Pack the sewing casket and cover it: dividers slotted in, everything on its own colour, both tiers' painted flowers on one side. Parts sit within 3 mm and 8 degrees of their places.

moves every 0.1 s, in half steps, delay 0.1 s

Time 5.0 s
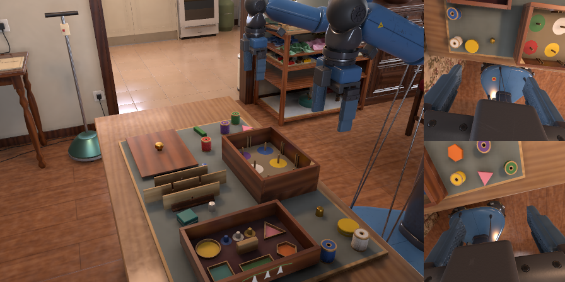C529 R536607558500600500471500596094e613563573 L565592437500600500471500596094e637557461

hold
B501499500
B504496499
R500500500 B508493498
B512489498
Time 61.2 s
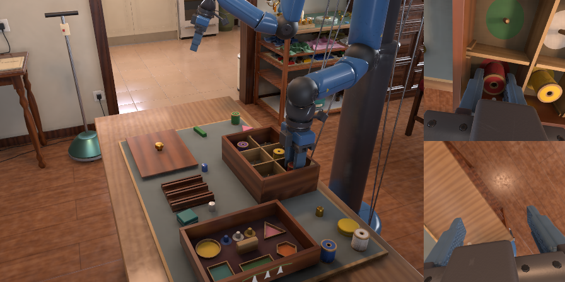C529 R483604637466594504510500599094e574583627 L555646468499600499464500593032e612584524

hold
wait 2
L500500500500500500510
L500500500500500500509
hold
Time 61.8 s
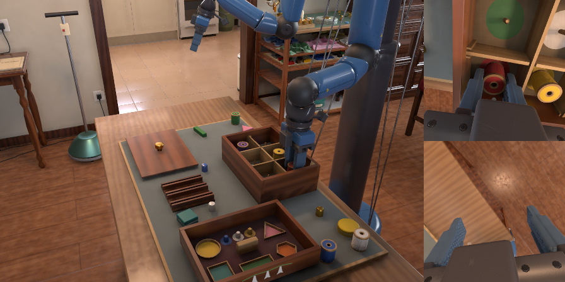C529 R483604637466594504510500599094e574583627 L555646468499600500464500593032e612584524

hold
hold
hold
L500498500
L500484500
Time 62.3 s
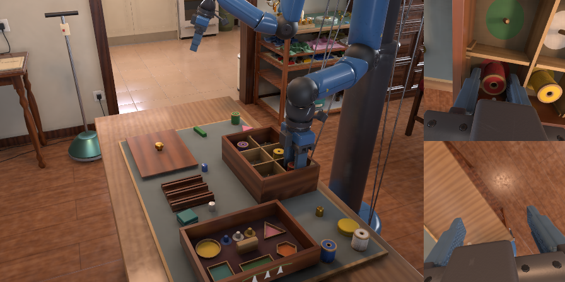C529 R483604637466594504510500599094e574583627 L555646468499600500464500593041e612584524

L500466500
L501450496
L505440491500500500505
L512448470
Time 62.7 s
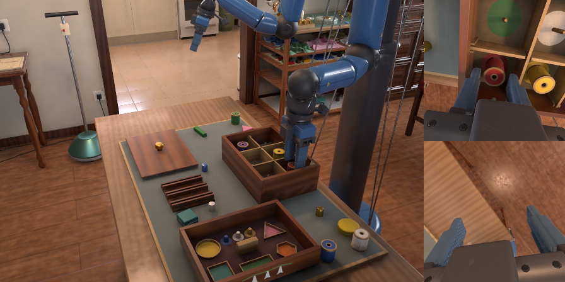C529 R483604637466594504510500599094e574583627 L555639467499600499464500593041e612584524

L524468444
L534484422502502501500
L540492407500504500500
L544502400501504498500
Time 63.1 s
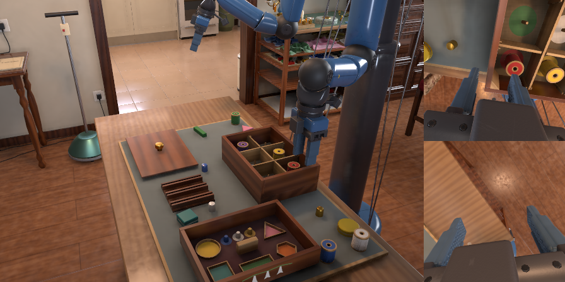C529 R483604637466594504510500599094e574583627 L560631456499600500464499593046e608584520

L544512400501504498500
L544520402498504499500
L543526404498504499500
L541530406
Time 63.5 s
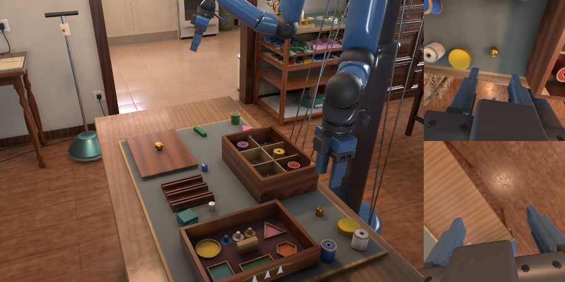C529 R483604636466594504510500599094e574583627 L570633434499600501467499595046e602583507

L540534407498504499500
L535536420
L529532433499502498500
L522522452
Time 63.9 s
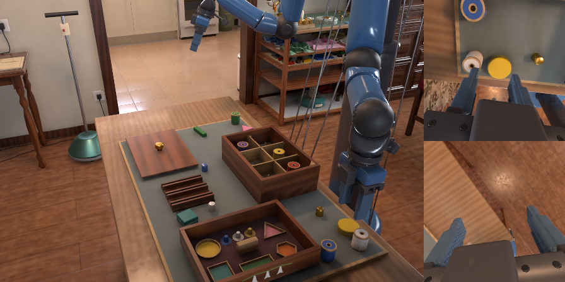C529 R483604636466594504510500599094e574583627 L579640414499600501470499595046e600579491

L512514470498502499500
L506508487
hold
hold
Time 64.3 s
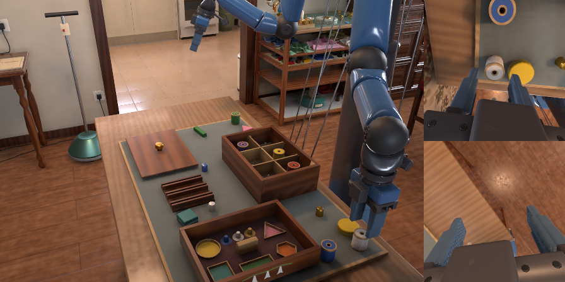C529 R483604636466594504510500599094e574583627 L582644407499600500471500596046e600576484

hold
L500512500
L498526499
L499532502500498500500
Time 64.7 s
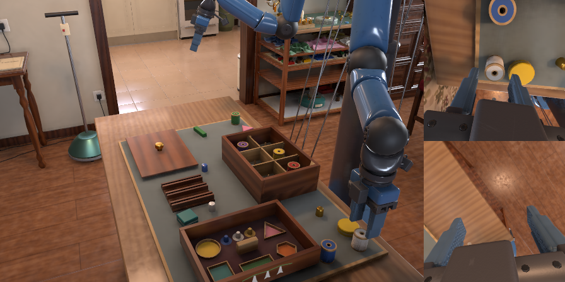C529 R483604637466594504510500599094e574583627 L582645407500600500471500596046e600576484

L499532502
L500526500
L500516500
hold
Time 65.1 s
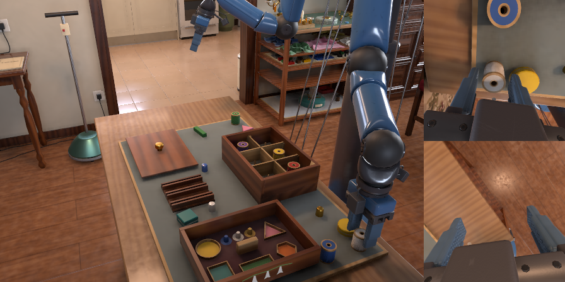C529 R483604636466594504510500599094e574583627 L582652407500600500470500595046e600576483

L500500500
L500500500500500500483
hold
hold
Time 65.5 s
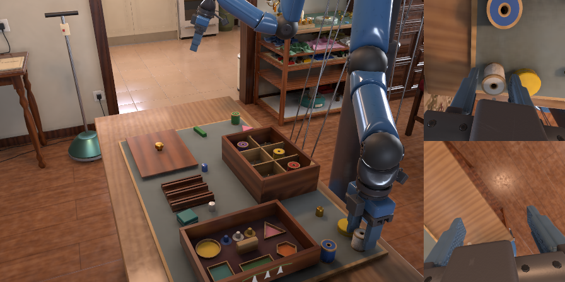C529 R483604637466594504510500599094e574583627 L582653407500600500470500595046e600576483

hold
hold
hold
L500498500500500500494
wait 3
L500482500
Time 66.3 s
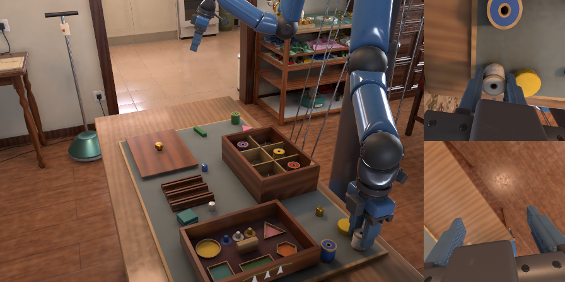C529 R483604637466594504510500599094e574583627 L582653407500600500470500595033e600576483

L499462502
L493448510
L485442523
L469444543
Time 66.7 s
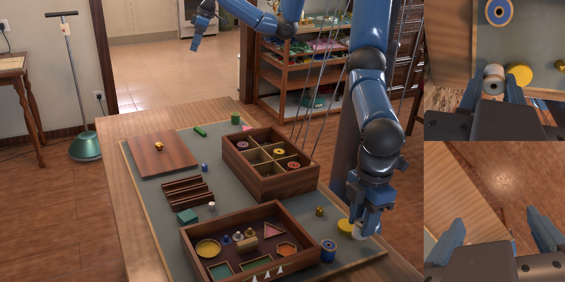C529 R483604636466594504510500599094e574583627 L581644409500600500470500595033e600577485

L453452564500498500500
L446456574
L445458578502498501500
L443460579502496501500
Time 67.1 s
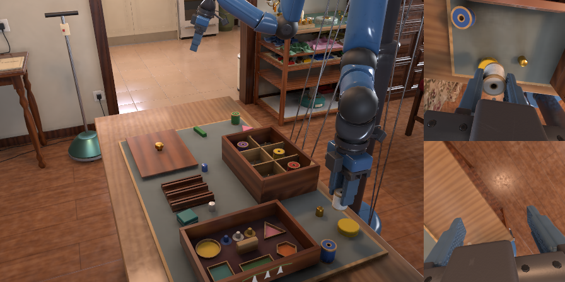C529 R483604637467594504510500599094e574583627 L571633423500600499469501595033e599580496

L441464579
L441466579502498501500
L441470579502498501500
L439482583502498501500
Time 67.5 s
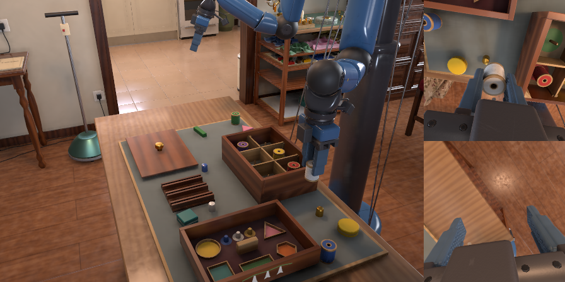C529 R483604636466594504510500599094e574583627 L558625440500600499467501594033e599582506

L439494585502498501500
L439502585
L439510583500496500500
L438518580
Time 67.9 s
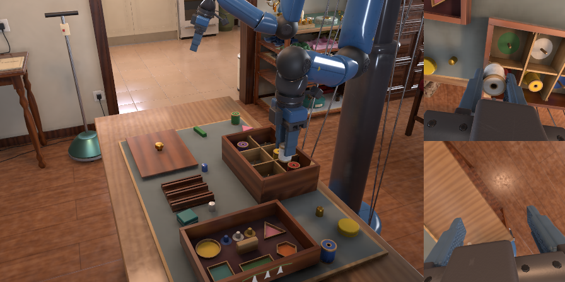C529 R483604637467594504510500599094e574583627 L544623459500600499466501594033e600583512

L441522577501498502500
L450520567
L460518555502498501500
L473514538
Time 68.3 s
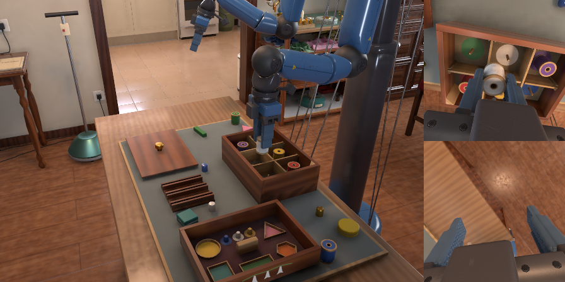C529 R483604637467594504510500599094e574583627 L532628474500600499464501593033e600583515

L483508524
L490504512
hold
hold
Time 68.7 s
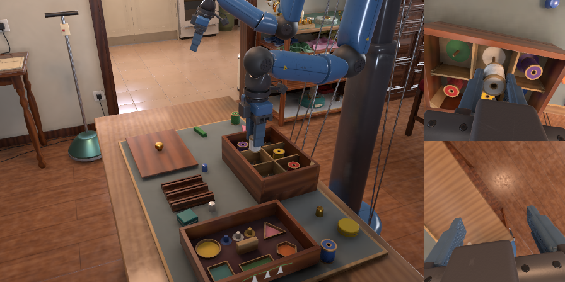C529 R483604637467594504510500599094e574583627 L529629479500600500463500593033e599583515

L502516499
L502532499
L502536499
L502534501
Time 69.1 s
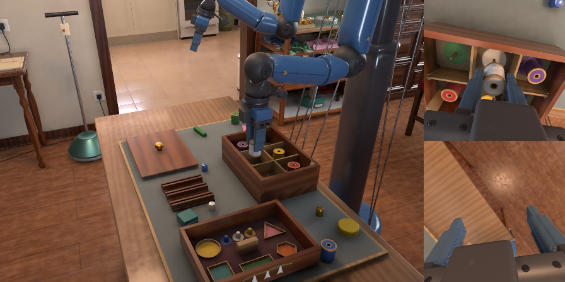C529 R483604637466594504510500599094e574583627 L529634479500600500463500593033e600583516

L502528501
L500522500
L500526500
L500532500
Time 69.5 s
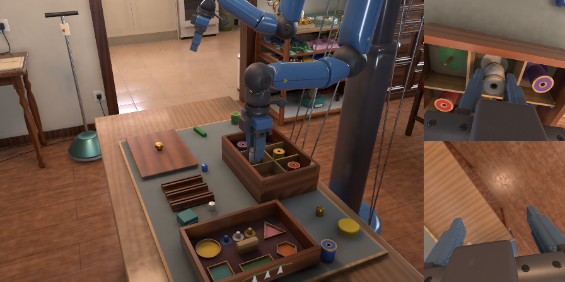C529 R483604637466594504510500599094e574583627 L529640479500600500463500593033e600583516

L500528500
L500520500
hold
hold
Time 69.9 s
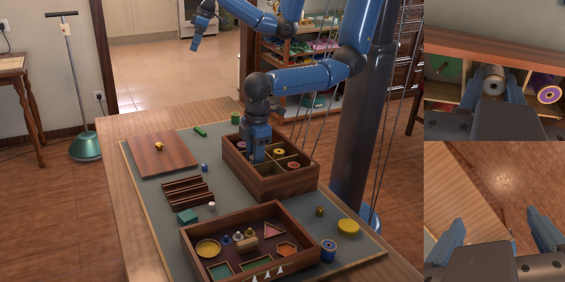C529 R483604637466594504510500599094e574583627 L529646479500600500463500593033e600583516

L500500500500500500510
L500500500500500500508
hold
hold
L500496500
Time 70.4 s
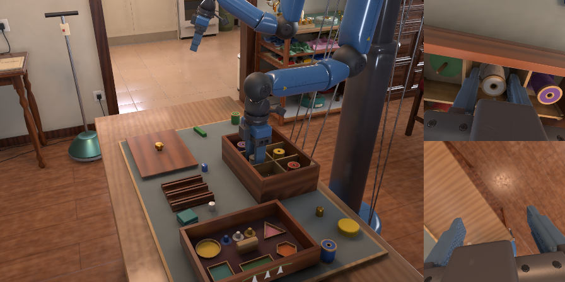C529 R483604637466594504510500599094e574583627 L529646479500600500463500593043e600583516

L500482500
L502464499
L504452493
L507446481499500502505
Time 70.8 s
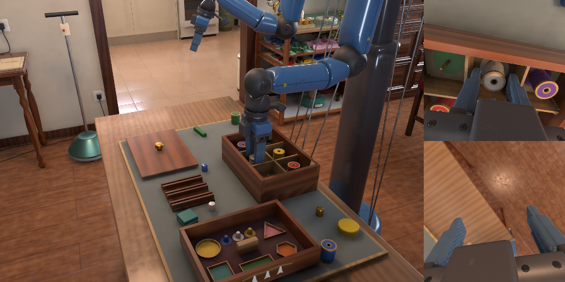C529 R483604637467594504510500599094e574583627 L529642479500600500463500593041e600584516

L516456457
L529470433499502502500
L534478416499502504500
L536482408497502503500
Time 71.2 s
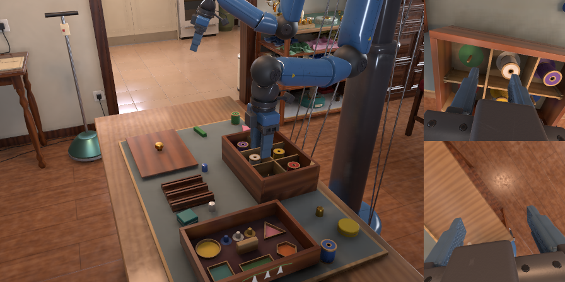C529 R483604637466594504510500599094e574583627 L533632470498600500464500593046e600583514

L537486404497502503500
L539490405497504503500
L538496407497504503500
L537502406497502503500
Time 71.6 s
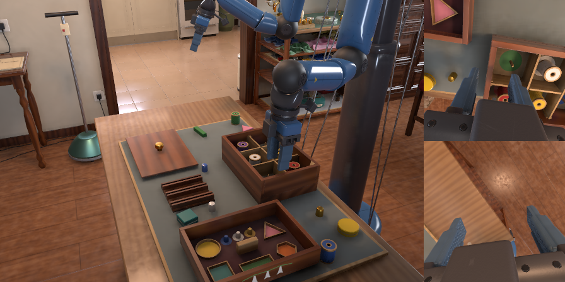C529 R483604636466594504510500599094e574583627 L542629449495600499466500594046e598583508

L537512406497502503500
L536520408497502503500
L536526408499502504500
L535530410498502506500
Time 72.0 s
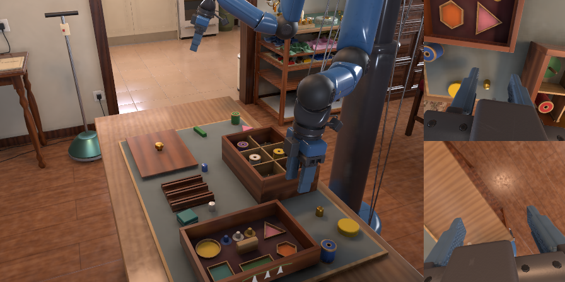C529 R483604637466594504510500599094e574583627 L550632428492600497468500595046e595580498

L535534412496502505500
L533534418497502503500
L528530429498502501500
L522526444498502501500
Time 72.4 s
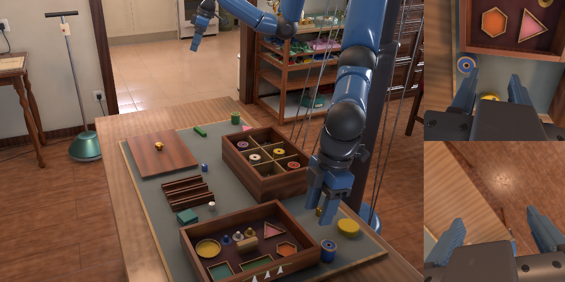C529 R483604636466594504510500599094e574583627 L558639408488599497469499595046e594576484

L515518461
L508510477498500501500
L505504491
hold
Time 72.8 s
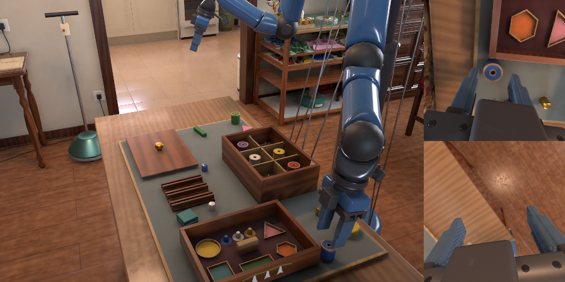C529 R483604636466594504510500599094e574583627 L561643399487599496470500595046e594571476

L500498500500500500500
hold
L498502499
L498512499
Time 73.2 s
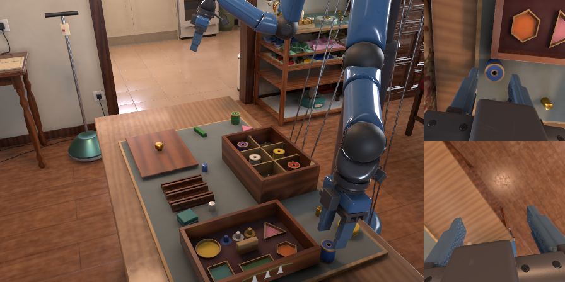C529 R483604637466594504510500599094e574583627 L562644399486599496470500595046e594571476

L498524501
L498532501
L499532502
L500524500
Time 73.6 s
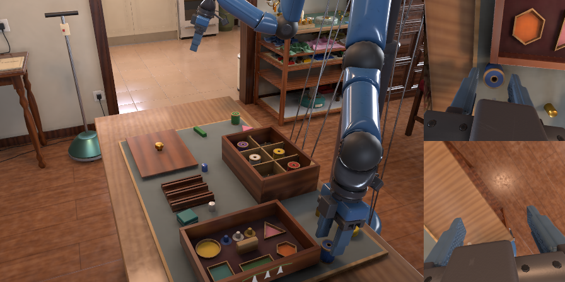C529 R483604637466594504510500599094e574583627 L561649399487599496470500595046e593570475

L500516500
hold
hold
L500500500500500500483
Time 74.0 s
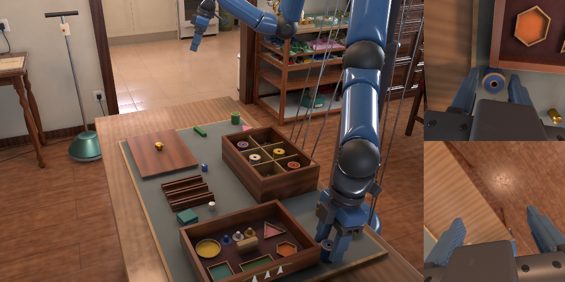C529 R483604636466594504510500599094e574583627 L561652399486599496470500595046e593570473

hold
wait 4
L502500501500500500494
hold
hold
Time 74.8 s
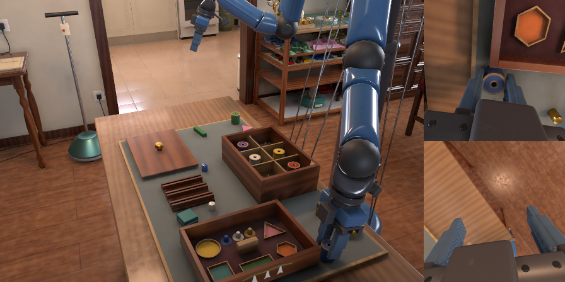C529 R483604637466594504510500599094e574583627 L561652399486599496470500596033e593570473

hold
L500480500
L500458500
L500440500
L499430504
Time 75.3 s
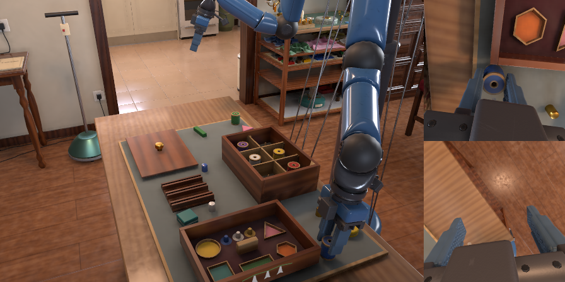C529 R483604636467594504510500599094e574583627 L561648399486599496470500595033e593571475

L499430512
L495438526500502500500
L489454555500504500500
L484466581500504500500
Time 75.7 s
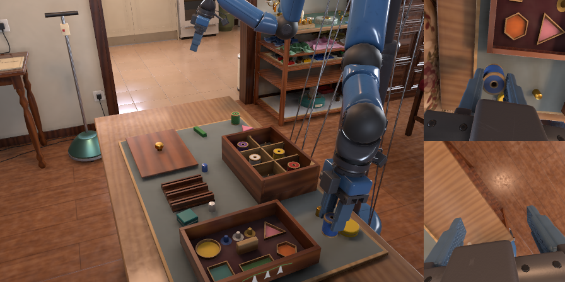C529 R483604636466594504510500599094e574583627 L561633402486599496471500596033e594574480

L481474598502504499500
L481476605502506499500
L481478607502506501500
L479480606502506501500
